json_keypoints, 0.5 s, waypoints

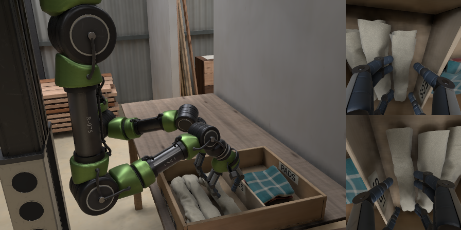R 469 -109 77, 5 10 -99, -100 1 -5, 43, tips 0 -31 146, 12 30 147, -12 29 147. L 467 4 76, 5 -10 -99, 100 -2 5, 43, tips 0 31 145, 12 -29 147, -12 -30 147. Base. Camera 90 -941 685, 23 91 -35, 96 -26 -4
{"right": {"points": [462.4, -121.0, 196.0, 500.3, -108.9, 78.5, 437.2, -108.5, 75.2], "thumb": [0.0, -30.7, 145.7], "index": [11.5, 29.6, 146.6], "middle": [-11.5, 29.5, 146.8]}, "left": {"points": [461.3, 16.4, 195.4, 498.7, 3.8, 77.8, 436.0, 4.8, 74.5], "thumb": [0.0, 30.5, 145.3], "index": [11.5, -29.4, 146.5], "middle": [-11.5, -29.6, 146.7]}, "base": [0.0, 0.0, 0.000]}

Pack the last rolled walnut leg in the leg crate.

{"right": {"points": [462.4, -120.7, 204.7, 500.1, -108.6, 87.1, 437.1, -108.2, 83.9], "thumb": [0.0, -30.1, 145.7], "index": [11.5, 29.8, 146.6], "middle": [-11.5, 29.6, 146.8]}, "left": {"points": [461.3, 16.1, 204.6, 498.8, 3.5, 87.0, 435.7, 4.6, 83.7], "thumb": [0.0, 30.3, 145.3], "index": [11.5, -29.2, 146.4], "middle": [-11.5, -29.7, 146.6]}, "base": [0.0, -0.1, 0.000]}
